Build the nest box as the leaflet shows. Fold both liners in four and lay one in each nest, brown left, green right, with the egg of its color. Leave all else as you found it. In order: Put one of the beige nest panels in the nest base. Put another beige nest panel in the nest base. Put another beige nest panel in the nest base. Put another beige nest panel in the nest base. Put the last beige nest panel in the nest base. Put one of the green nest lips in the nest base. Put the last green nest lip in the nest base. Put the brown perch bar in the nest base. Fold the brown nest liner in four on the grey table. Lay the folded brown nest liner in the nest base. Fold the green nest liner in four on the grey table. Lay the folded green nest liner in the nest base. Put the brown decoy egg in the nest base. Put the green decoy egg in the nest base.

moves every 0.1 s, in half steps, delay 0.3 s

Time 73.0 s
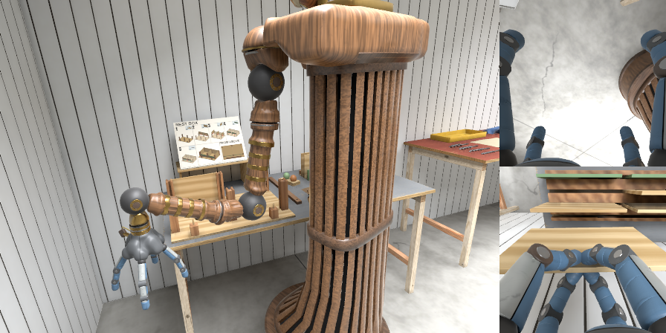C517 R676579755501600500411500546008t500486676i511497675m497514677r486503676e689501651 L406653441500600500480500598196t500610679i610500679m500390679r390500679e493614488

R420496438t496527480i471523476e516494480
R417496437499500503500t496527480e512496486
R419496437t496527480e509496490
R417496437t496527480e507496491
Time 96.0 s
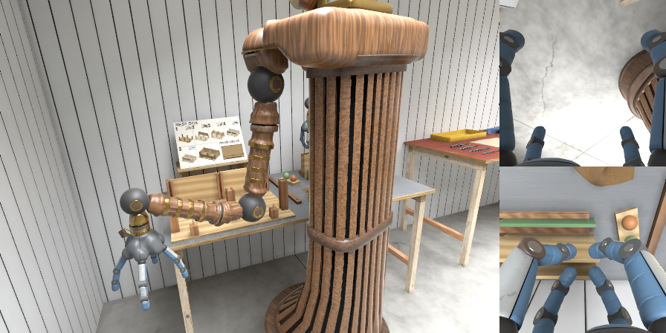C517 R596612700500600500411500546032t500474679i526499678m500526679r473500678e680501659 L406652441500600500480500598196t500610679i610500679m500390679r390500679e493616488

R597500550e524500475
R597500550e522502475
R597500550e519510479
R597498550e515506483
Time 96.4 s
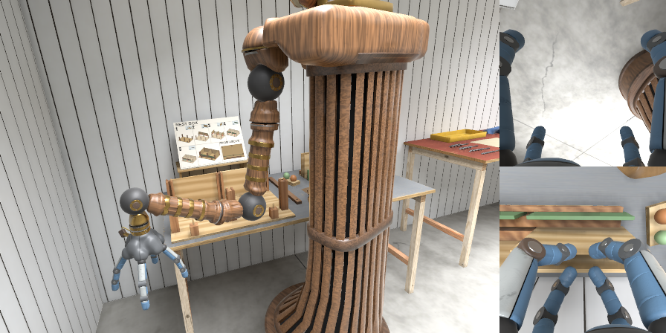C517 R617613712499600499411500546032t500474679i526499678m500526679r473500678e689500651 L406653441500600500480500598196t500610679i610500679m500390679r390500679e493615488

R595500551e511508489 Le500500500
R595502551e509516490
R596498553e503512497
R595502549e499516503
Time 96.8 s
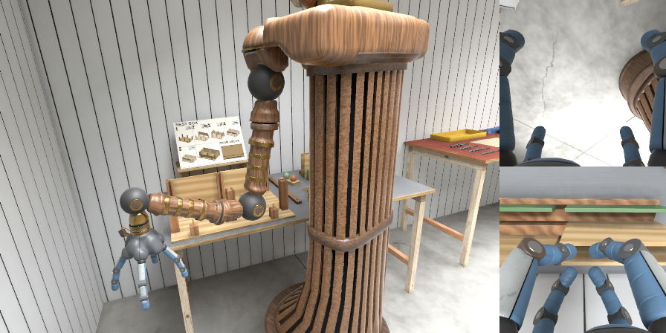C517 R641614725499600499411500546032t500474679i526499678m500526679r473500678e694502645 L406653441500600500480500598196t500610679i610500679m500390679r390500679e493615488

R589502547e494516507
R587504546e491524510
R578508541e489528511
R569512534e487524514
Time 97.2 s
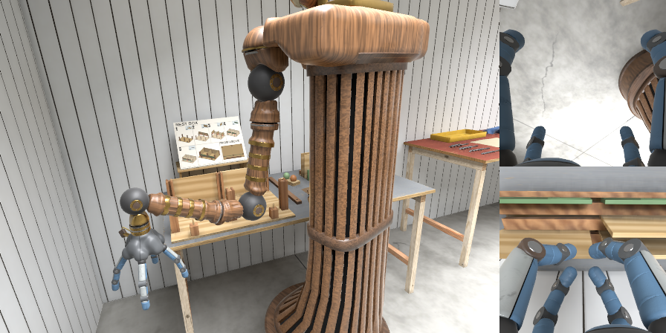C517 R660615735499600499411500546032t500474679i526499678m500526679r473500678e694505645 L406653441500600500480500598196t500610679i610500679m500390679r390500679e493615488

R557514526e487522514
R545514520e488520512
R531510511e491514508
R520506507
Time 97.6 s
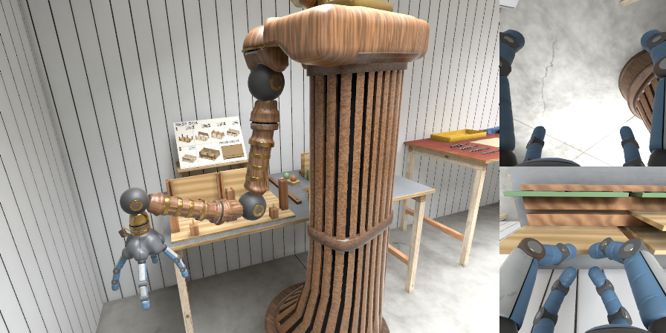C517 R677617744499600499411500546032t500474679i526499678m500526679r473500678e692510647 L406653441500600500480500598196t500610679i610500679m500390679r390500679e493614488

R510504502
R504500500
hold
hold
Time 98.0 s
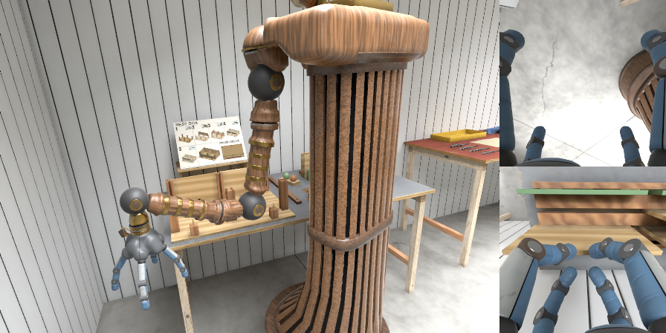C517 R683620747500600499411500546032t500474679i526499678m500526679r473500678e690514649 L406653441500600500480500598196t500610679i610500679m500390679r390500679e493614488

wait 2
R498498496
R496496495
hold
R498496496
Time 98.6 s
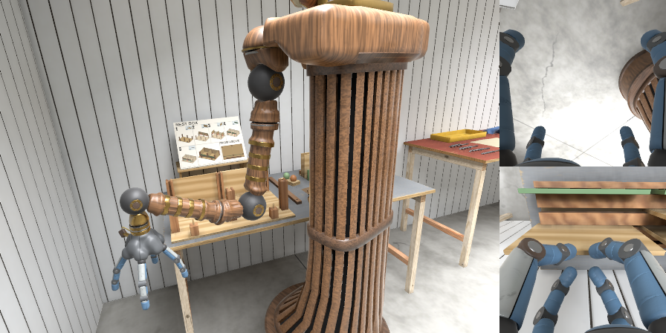C517 R683620748500600500411500546032t500474679i526499678m500526679r473500678e689514650 L406653441500600500480500598196t500610679i610500679m500390679r390500679e493614488

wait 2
R498500496
R498502496
R500506496
R500508496
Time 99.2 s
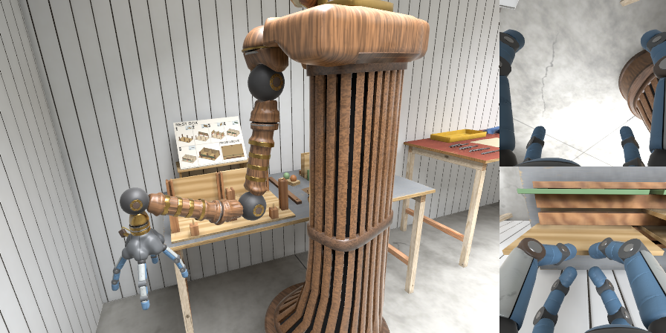C517 R683620747500600500411500546032t500474679i526499678m500526679r473500678e690514649 L406653441500600500480500598196t500610679i610500679m500390679r390500679e493614488

R500510496
R500508496
R498508496
R498508496
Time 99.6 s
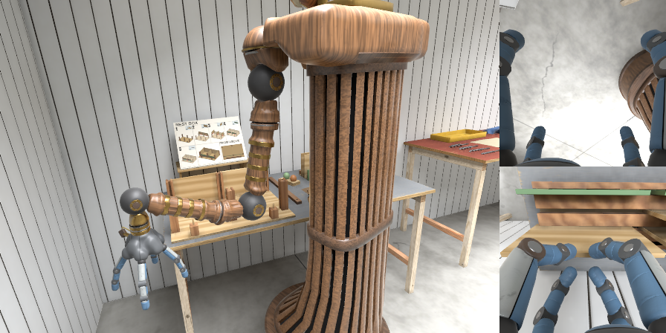C517 R683622747500600500411500546032t500474679i526499678m500526679r473500678e690515649 L406653441500600500480500598196t500610679i610500679m500390679r390500679e493614488

R498510496
R501508497
R501508497
R501508497
